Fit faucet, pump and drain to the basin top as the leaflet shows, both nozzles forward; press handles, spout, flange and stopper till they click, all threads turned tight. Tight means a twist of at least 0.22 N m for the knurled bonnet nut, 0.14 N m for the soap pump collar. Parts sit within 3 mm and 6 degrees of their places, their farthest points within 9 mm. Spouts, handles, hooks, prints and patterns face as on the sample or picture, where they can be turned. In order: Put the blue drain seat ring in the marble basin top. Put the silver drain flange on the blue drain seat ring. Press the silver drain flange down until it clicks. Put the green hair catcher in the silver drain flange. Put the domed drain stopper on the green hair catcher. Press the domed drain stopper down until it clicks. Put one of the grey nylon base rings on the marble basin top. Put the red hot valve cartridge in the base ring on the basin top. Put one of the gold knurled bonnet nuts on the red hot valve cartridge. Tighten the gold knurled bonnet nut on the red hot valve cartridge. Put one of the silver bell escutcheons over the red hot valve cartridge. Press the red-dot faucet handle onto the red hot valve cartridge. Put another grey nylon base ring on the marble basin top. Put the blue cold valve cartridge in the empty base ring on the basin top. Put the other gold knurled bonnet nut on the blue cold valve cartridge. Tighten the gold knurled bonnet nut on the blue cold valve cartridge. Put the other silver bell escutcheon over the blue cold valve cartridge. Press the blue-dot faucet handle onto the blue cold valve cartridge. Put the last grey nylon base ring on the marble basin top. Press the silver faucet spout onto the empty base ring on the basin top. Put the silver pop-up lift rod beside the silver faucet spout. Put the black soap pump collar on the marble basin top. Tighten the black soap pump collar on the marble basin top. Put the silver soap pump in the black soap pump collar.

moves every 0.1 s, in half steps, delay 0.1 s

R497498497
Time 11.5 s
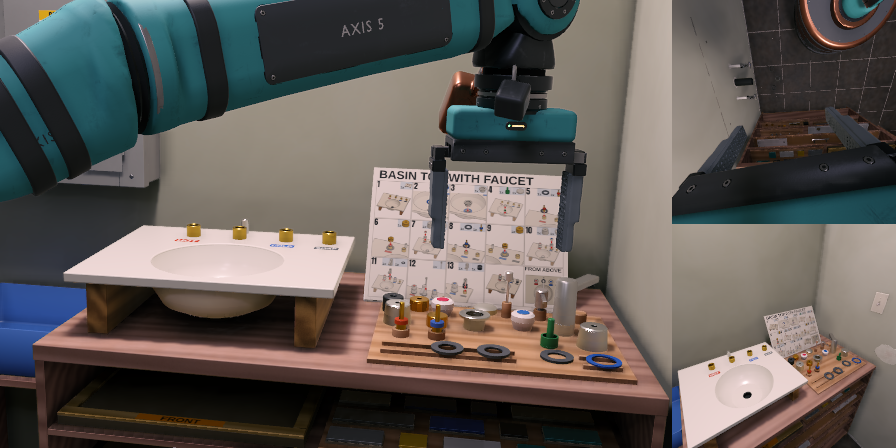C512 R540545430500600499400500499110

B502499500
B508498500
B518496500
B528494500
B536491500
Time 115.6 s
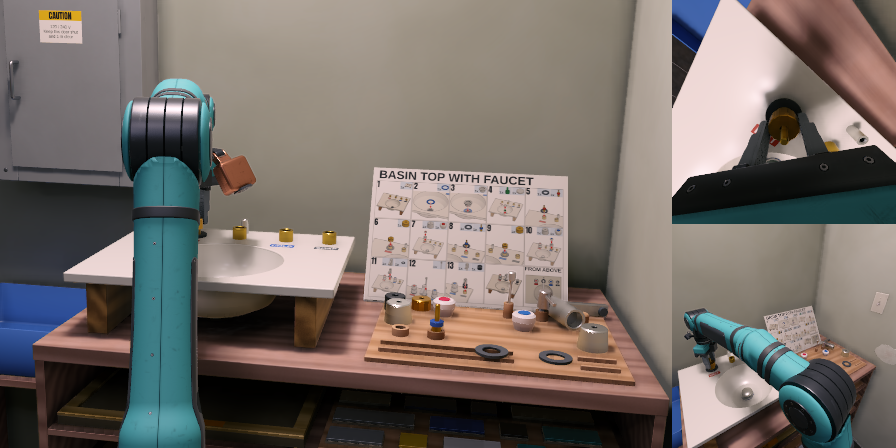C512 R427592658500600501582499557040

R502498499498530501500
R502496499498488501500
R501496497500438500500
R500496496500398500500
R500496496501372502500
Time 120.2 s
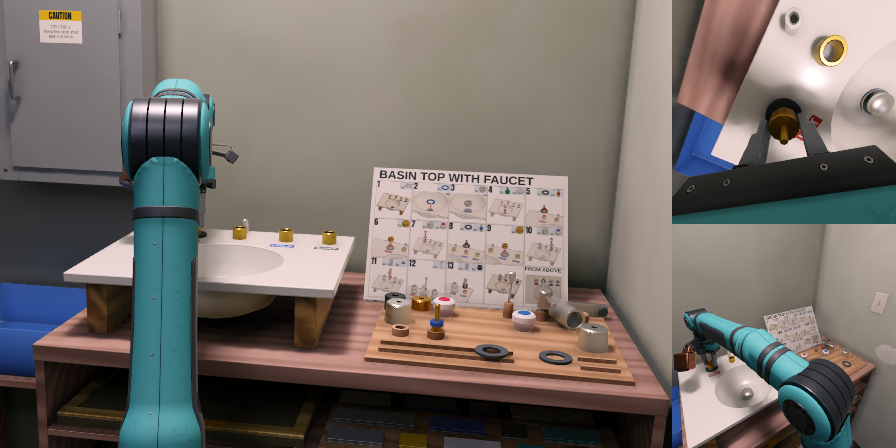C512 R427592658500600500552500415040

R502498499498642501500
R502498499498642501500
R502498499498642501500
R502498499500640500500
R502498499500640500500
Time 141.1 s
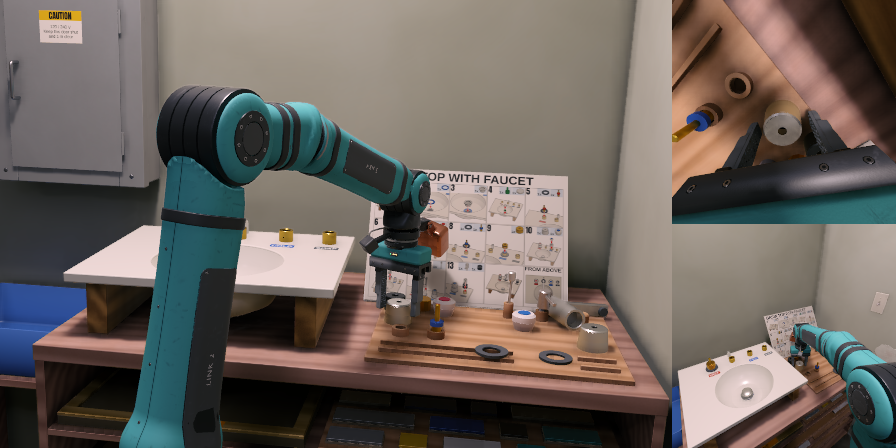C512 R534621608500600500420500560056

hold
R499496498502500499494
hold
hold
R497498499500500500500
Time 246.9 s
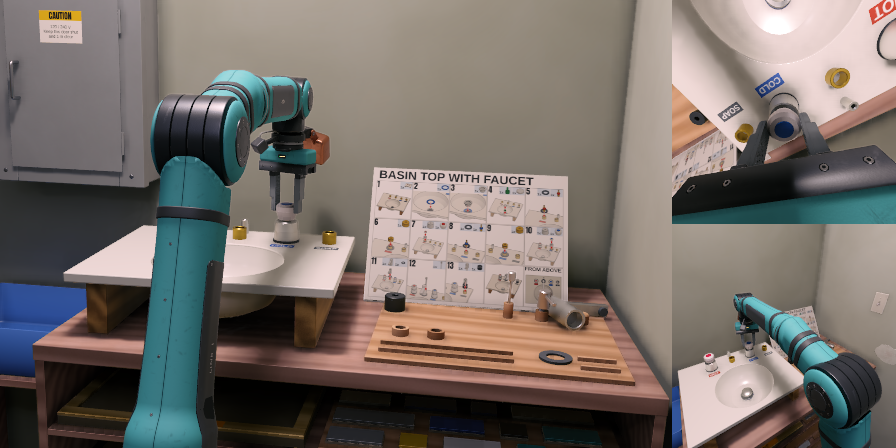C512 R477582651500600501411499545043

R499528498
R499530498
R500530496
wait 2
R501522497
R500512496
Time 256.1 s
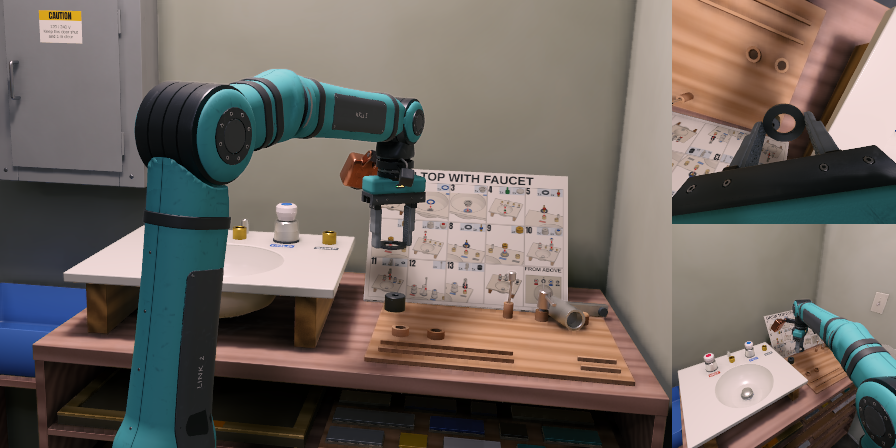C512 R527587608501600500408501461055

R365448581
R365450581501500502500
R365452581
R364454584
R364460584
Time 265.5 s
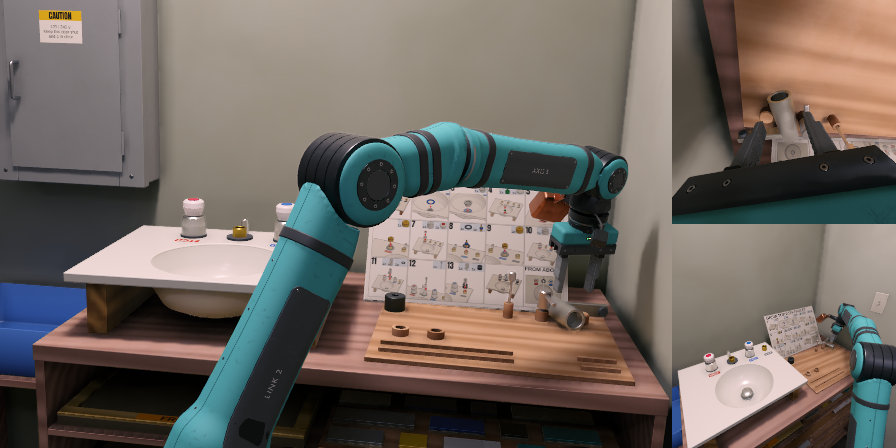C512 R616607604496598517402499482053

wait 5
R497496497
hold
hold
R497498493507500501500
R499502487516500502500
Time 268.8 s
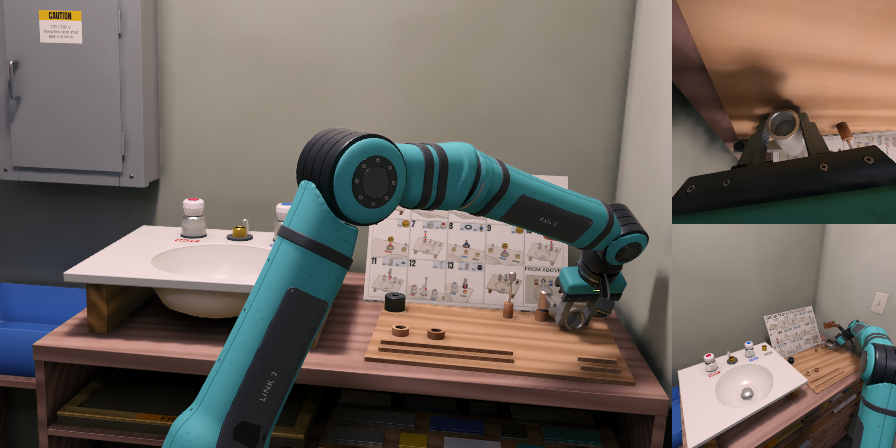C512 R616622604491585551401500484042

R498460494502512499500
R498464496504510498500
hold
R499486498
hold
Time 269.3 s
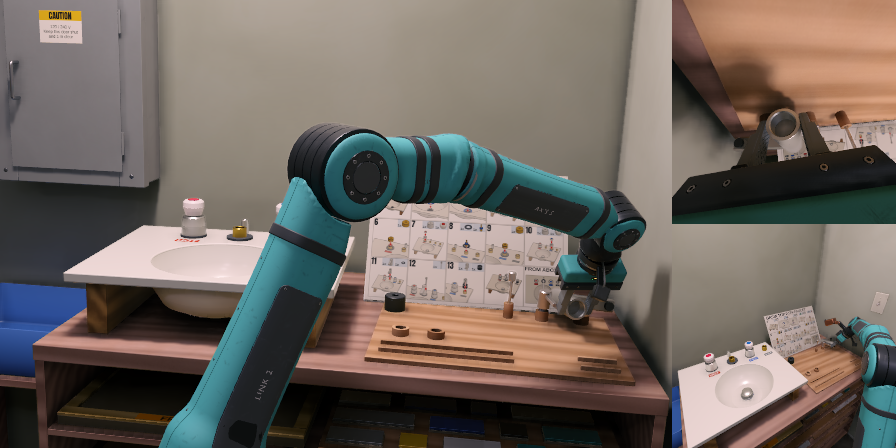C512 R617616603495585552400500491042

hold
hold
R499494498503500501500
hold
hold
hold
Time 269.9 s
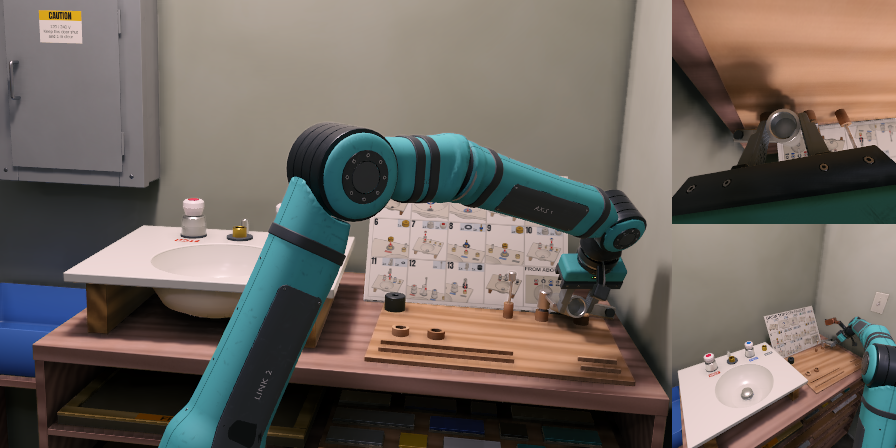C512 R617616603495585553400500491041

hold
R498496496501500493500
R498496494503498486500
R499498492504494472500
R498498490505492464500
R499498487506490456500
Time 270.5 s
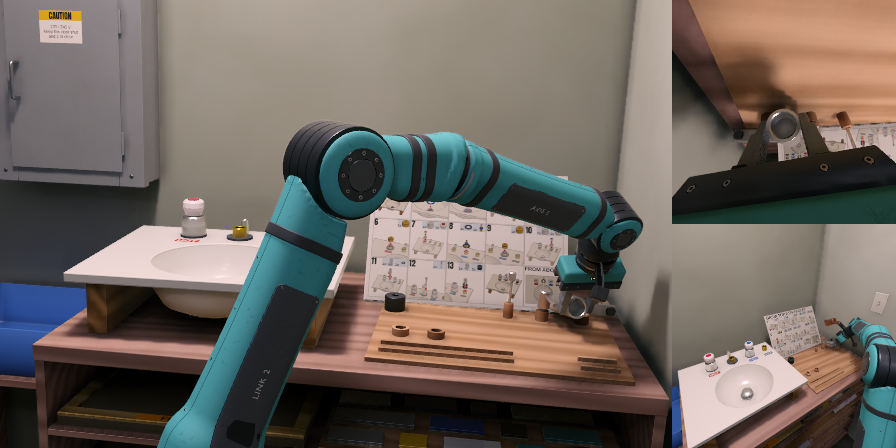C512 R617616603500585553401506490041

R499498487505492455500
R498496486506492452500
R498496486506492452500
R497496486506492452500
R496498484504492453500
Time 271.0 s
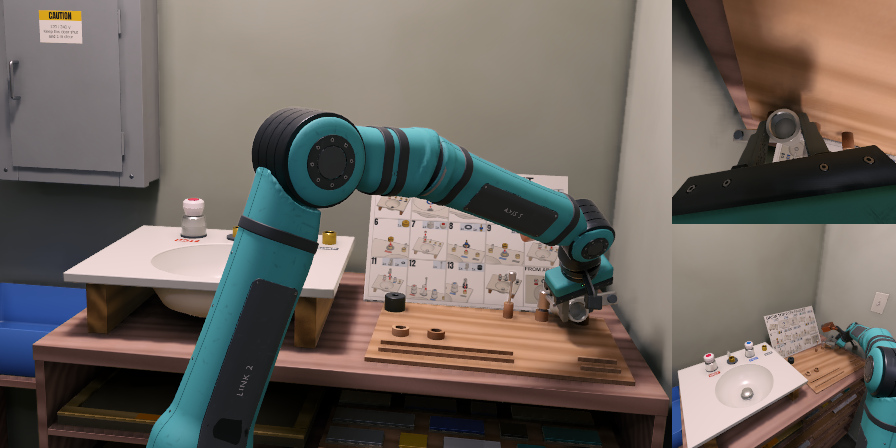C512 R617617601523579556408537485041

R494498474504496457500
R494496464505498464500
R494494453505500474500
R491494447504502483500
R491496445502506495500
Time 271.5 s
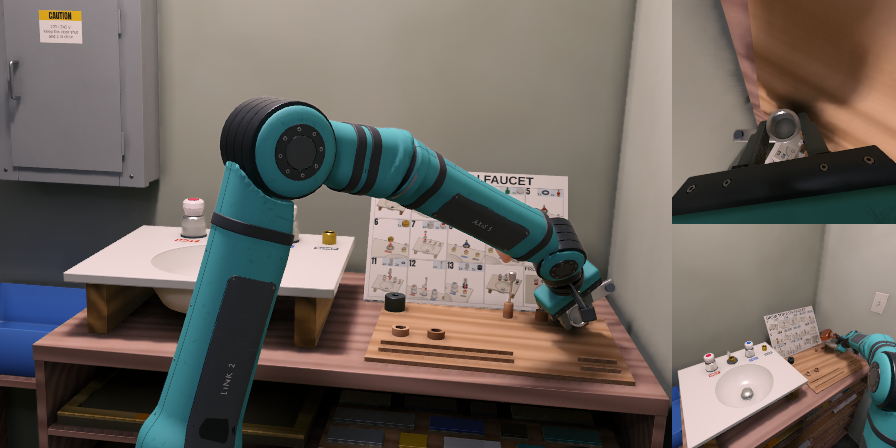C512 R616617596542569559423561483041

R486496445501512502500
R481494447501518508500
R475492450501526513500
R465492458501532517500
R460492467499538518500
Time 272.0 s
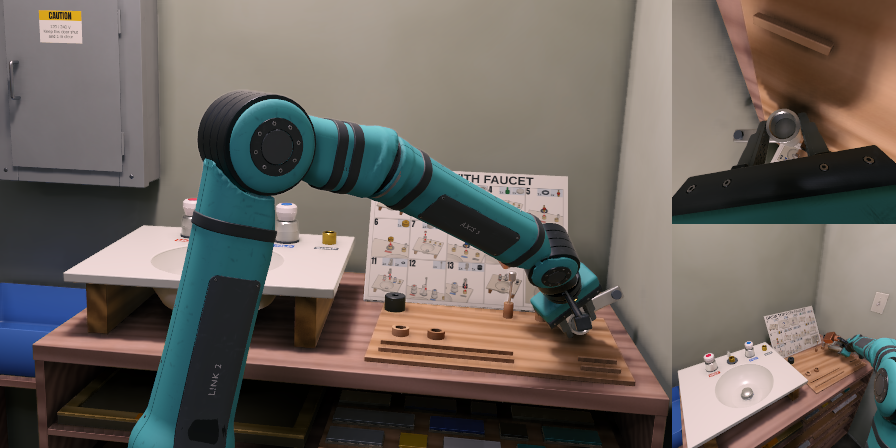C512 R613617584547570554420560492041

R458492476499542518500
R456490483501544517500
R457490490502544516500
R456490492504544516500
R457492496506546515500
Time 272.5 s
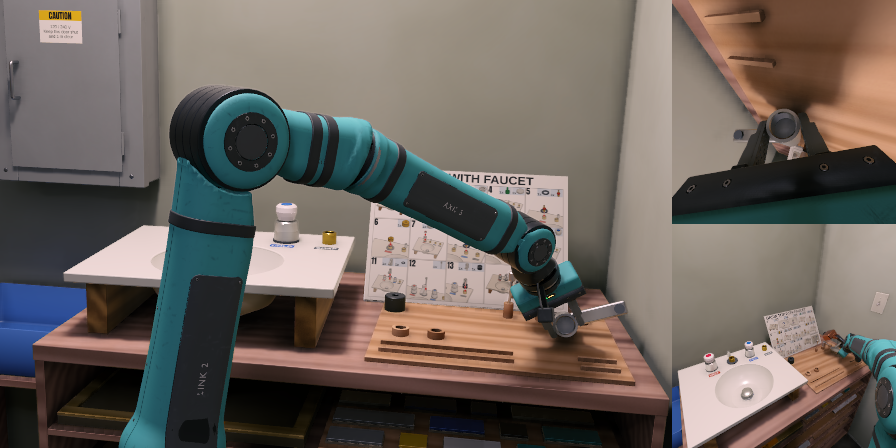C512 R605617580551577538414549516041

R458492498508546514500
R458494502509546511500
R458494504511546511500
R457498507510546509500
R458498509512546508500
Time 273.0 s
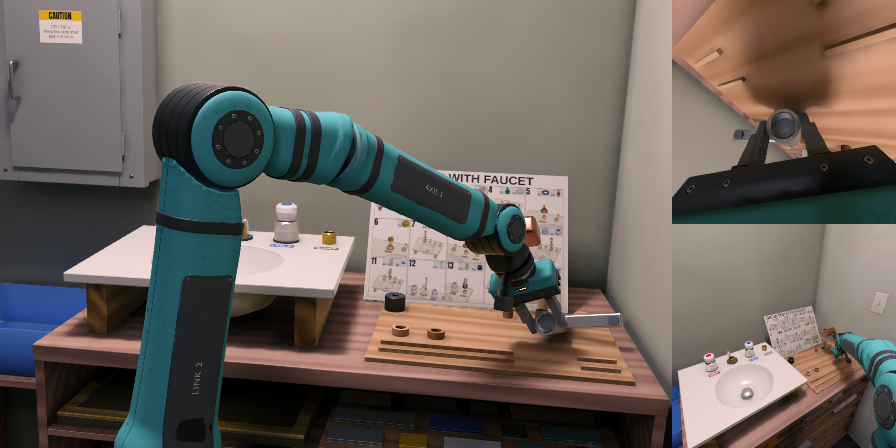C512 R597616580554581525420539546041

R459500510513544505500
R460498512516544502500
R461500516515544500500
R462500518516546498500
R463502520516546498500
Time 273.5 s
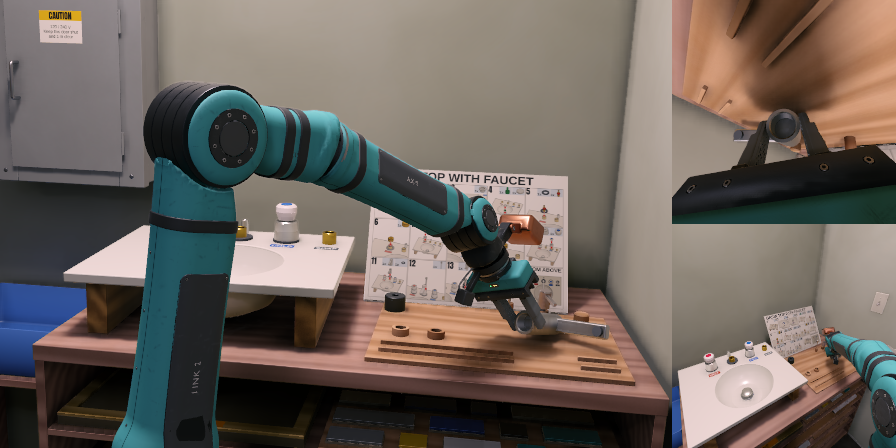C512 R589617583557581514438530572041

R465502521516544496500
R468502522517544495500
R470504523517544493500
R475506523518544491500
R478506524517542489500
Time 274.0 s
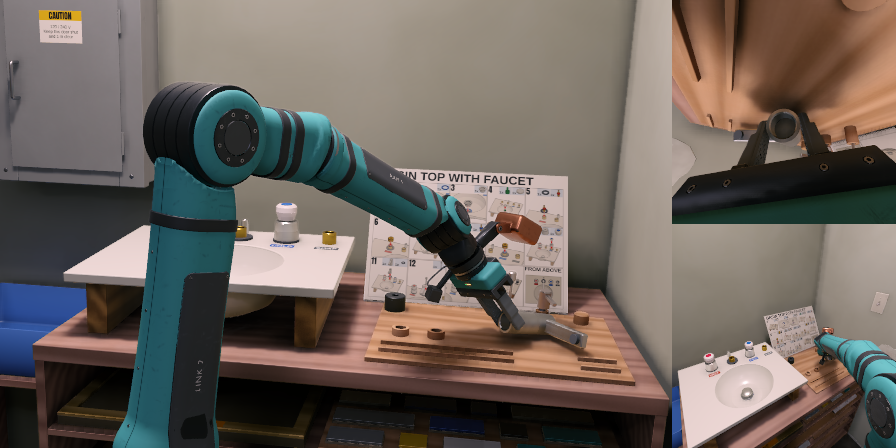C512 R583619587561579505462523590041

R480508525517542484500
R481508523517540482500
R485508521513532484500
R491506515507524486512
R495502509505514491500
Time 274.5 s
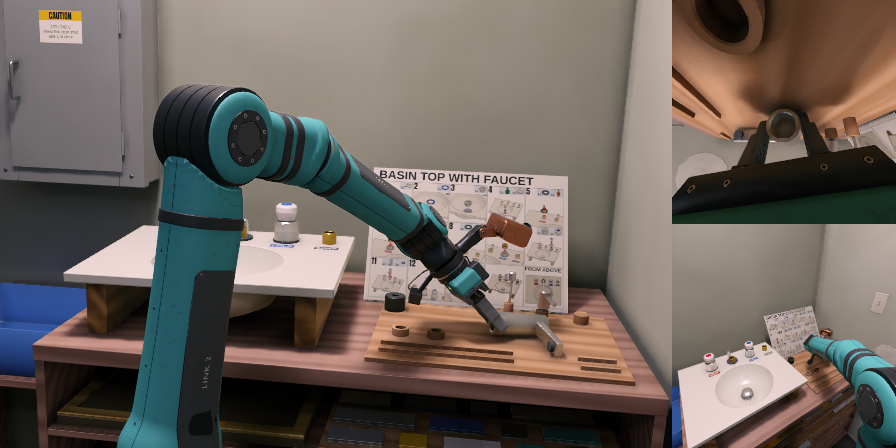C512 R579621592568573496492514599041

hold
hold
hold
hold
R499498498499500503500
R499498498500500506500
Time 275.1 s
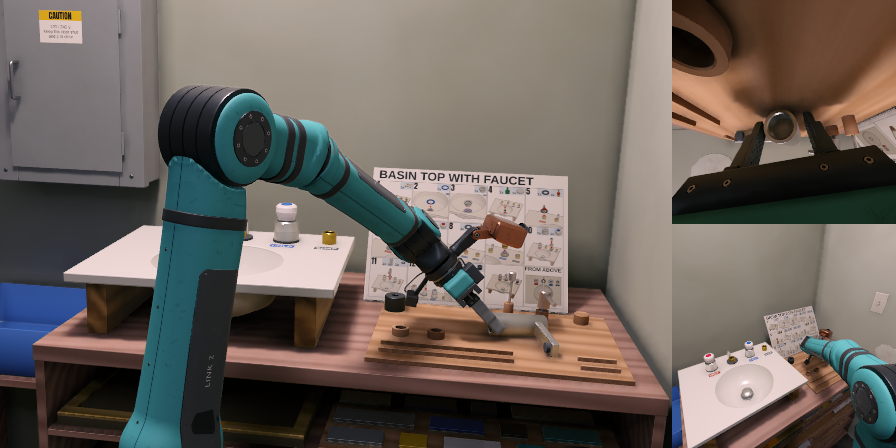C512 R579622593570571493498512599053

R502498499504502516500
R504498498505502524500
R507498497507502534500
R509496496510502541500
R510496498512500545500
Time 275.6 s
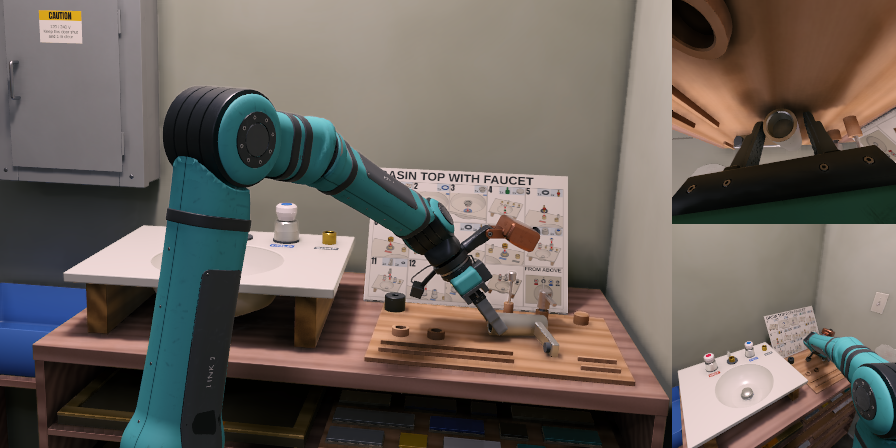C512 R580622593559580494498509600053

R511496500513500547500
R511496500509500548500
R511496500507500549500
R511496500505500550500
R511498500503500550500
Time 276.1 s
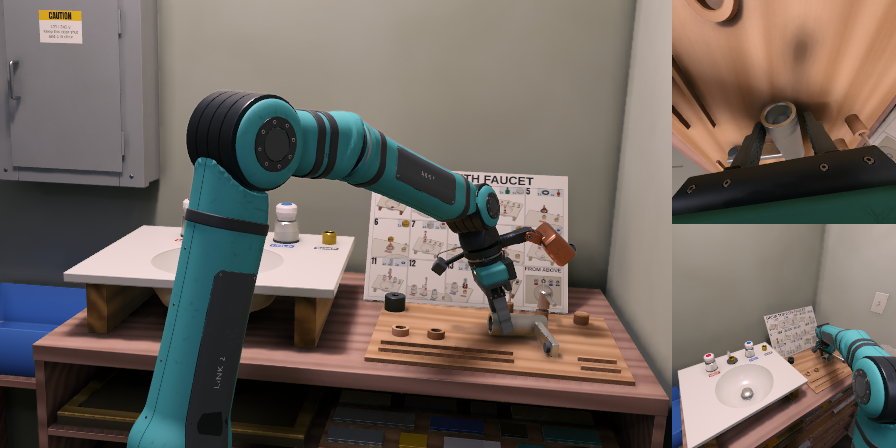C512 R582622593529596500497501600053

R508498499501500549500
R510498498499500550500
R510496498499500550500
R510496498499500550500
R511498500499500550500
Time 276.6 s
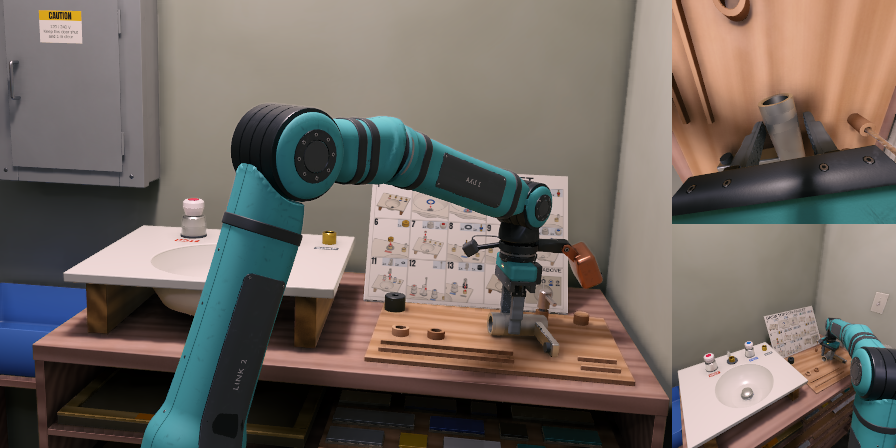C512 R585622593494600500497500600053

R511498500499500550500
R511498500499500550500
R510496498498498548500
R507496497498498544500
R507496497498500538500
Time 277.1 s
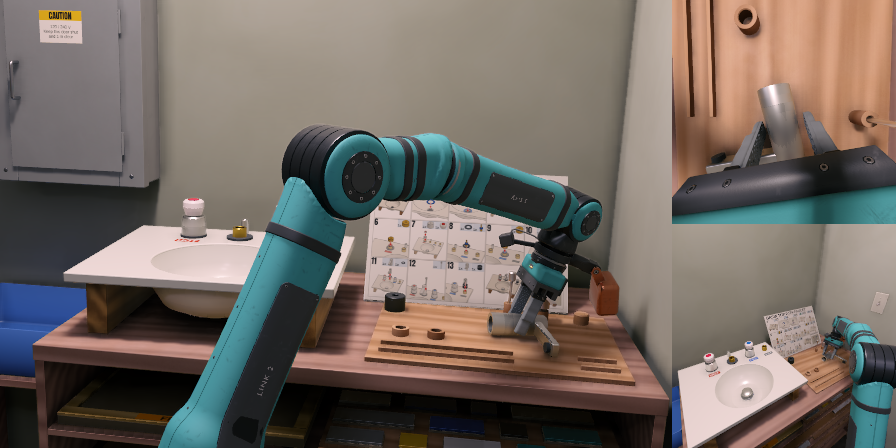C512 R587622593460592499496500600053

R506498498499500529500
R504498498499500518500
R499498498500500511500
hold
hold
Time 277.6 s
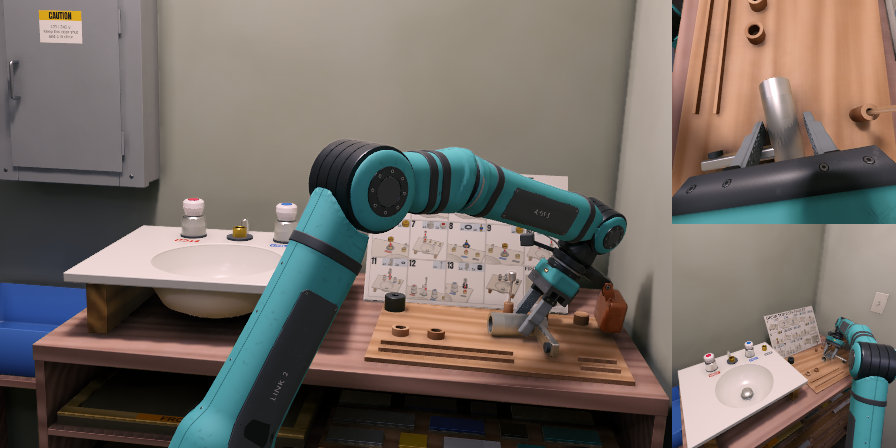C512 R588622593445584498496500600053

R499496498500500500475
hold
hold
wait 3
R499484498
R497466499
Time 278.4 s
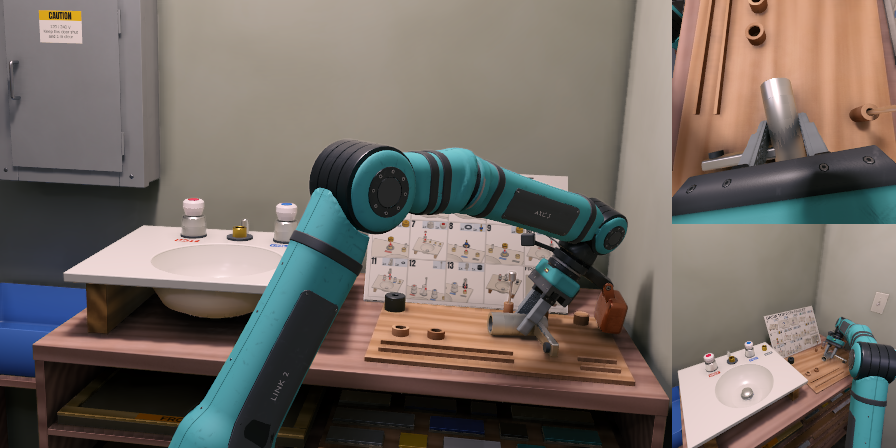C512 R588622593445584498496500600040

R490440502500500496500
R477420507501502493500
R450404520499502483500
R419400535500504474500
R392406548500504463500
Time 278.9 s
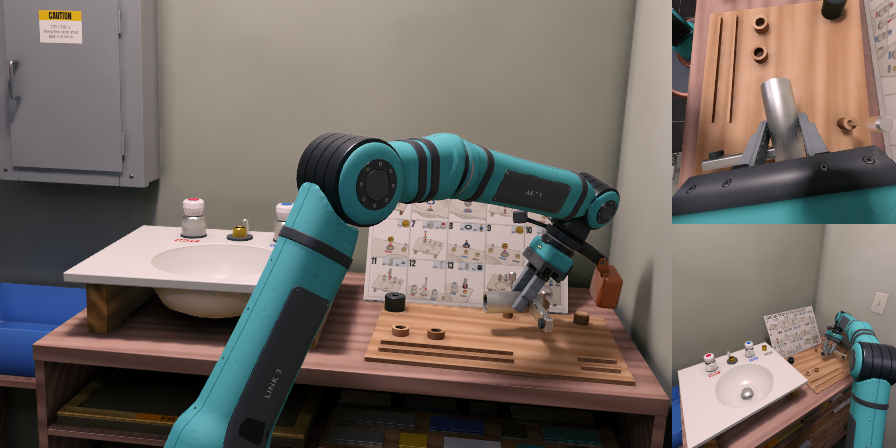C512 R582608596452588499498500600040

R374416556500506459500
R368426558500506457500
R367430561500508457500
R367432561499508455500
R365430560499506455500
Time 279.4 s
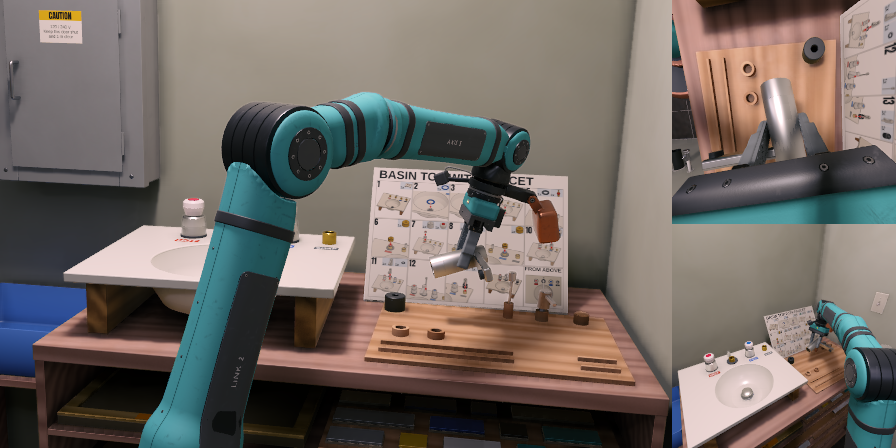C512 R559595607477597500502501600040

R365430560499506455500
R365430560499506455500
R365430560499506455500
R365428560499506455500
R365430560497506456500
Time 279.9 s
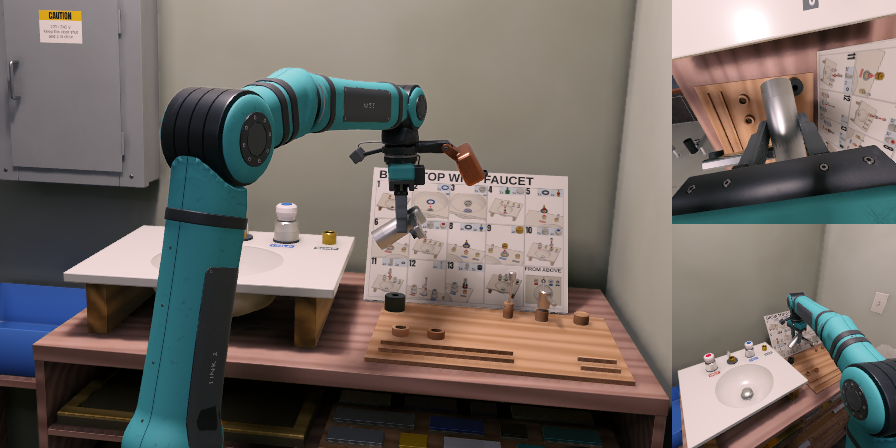C512 R532581620510600499506501600040

R365430560497506456500
R363432561495506457500
R360434559494506455500
R359438558494506455500
R358442560494506455500
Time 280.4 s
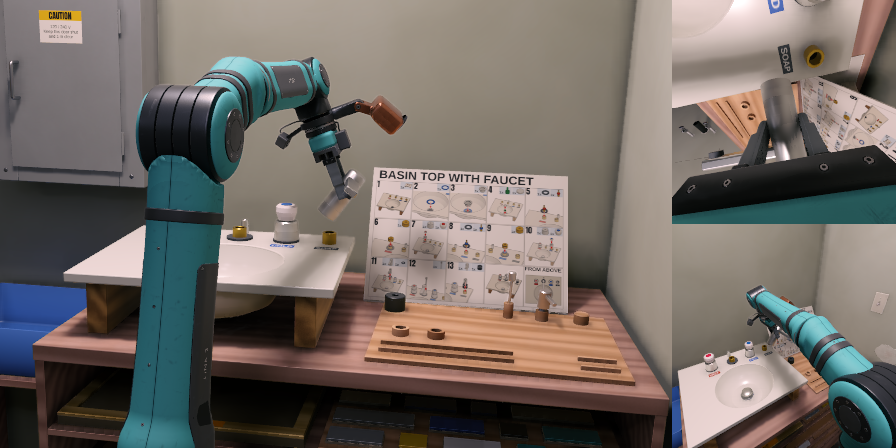C512 R504568632540591495511500599040

R358450560494508455500
R356456561494508453500
R355470562491508452500
R355486562491506452500
R362516559491506456500
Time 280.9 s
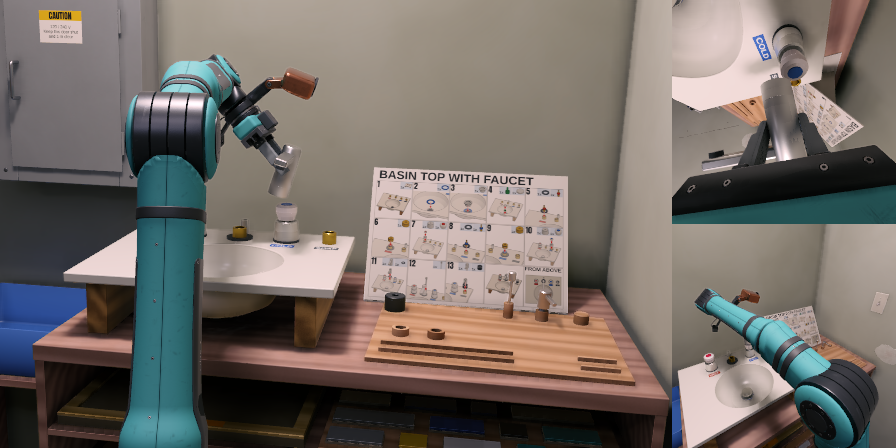C512 R472559647570570488517500599040

R378546550493506462500
R411570536495504472500
R444580521497502482500
R473568509496502491500
R490550502
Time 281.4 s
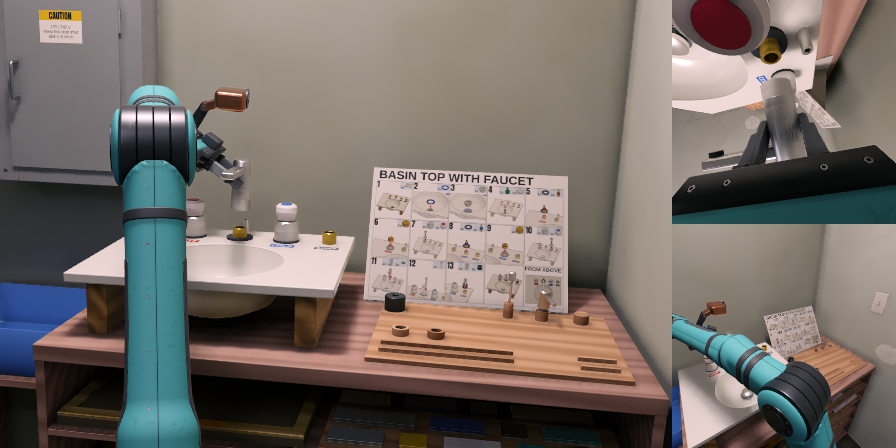C512 R454572654582554484519499598040

R497526499
R501510497500500500500
hold
hold
hold
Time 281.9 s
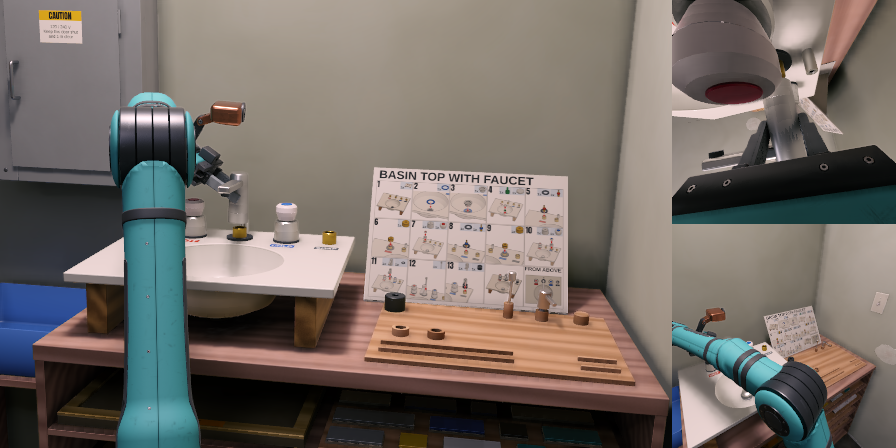C512 R453576654583554484520500598040

hold
hold
R504496498
hold
R506496498
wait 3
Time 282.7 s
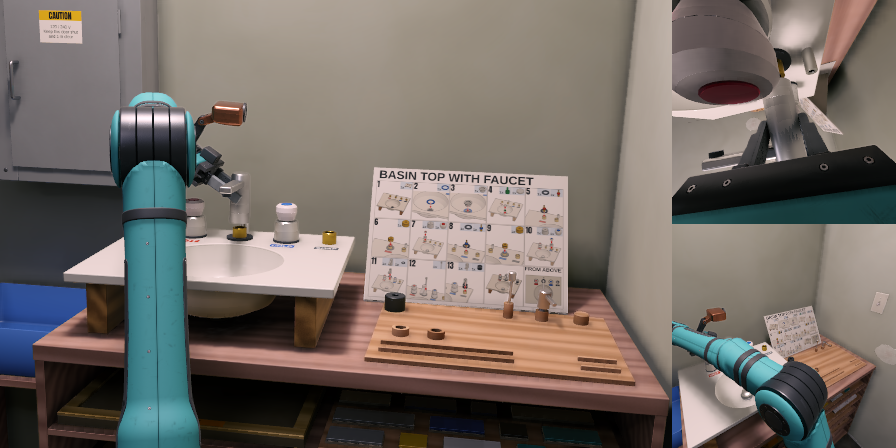C512 R454576654583554484520500598040

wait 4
R501498497
R502502499500498500500
R502508499
R502510499
R501510497
R501510497
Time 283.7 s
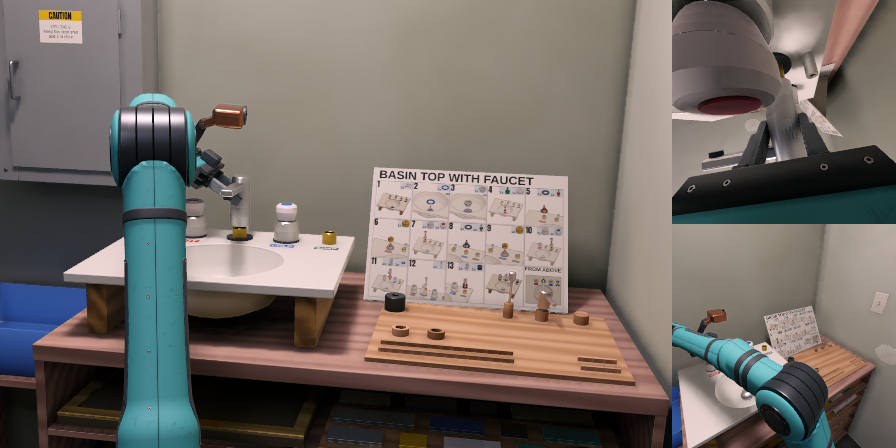C512 R454578655583554484519500598040

R501510497
R501510497
R501510497
R499510498
R499510498
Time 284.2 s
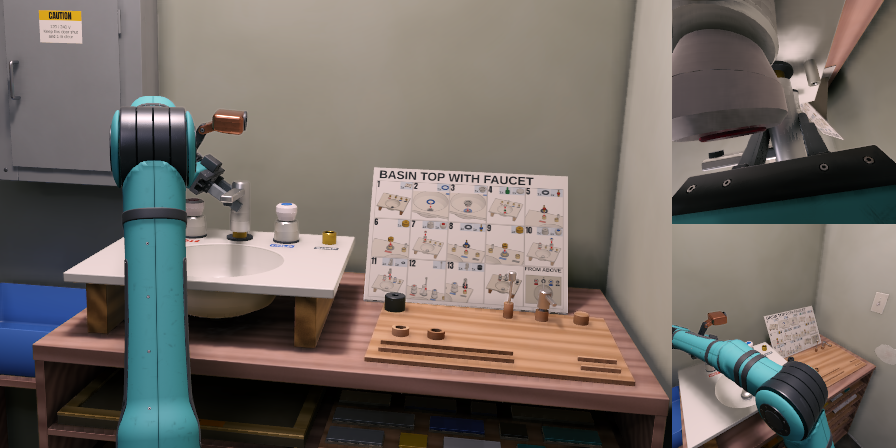C512 R454581654583554484519500598040

R499512498
R501508497
R501504497
hold
hold
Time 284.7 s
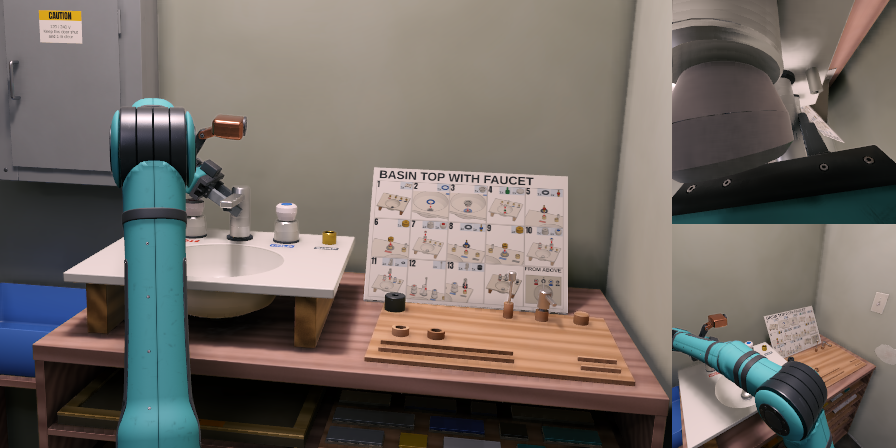C512 R454583654583554484519500598040

hold
R501502497500498500500
R502506499
R504510498499498503500
R504514498
R504514498
hold
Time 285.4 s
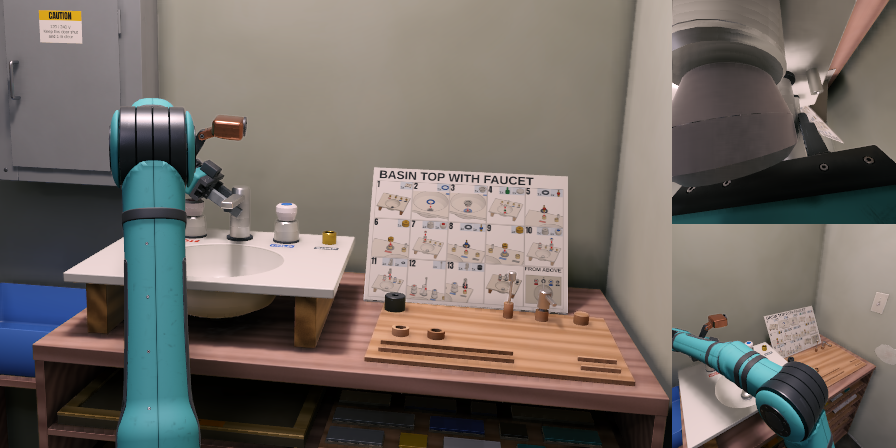C512 R454583654583554485518499598040

hold
hold
R504508498
R504504498
R504502498498500501500
R504500498498500501513
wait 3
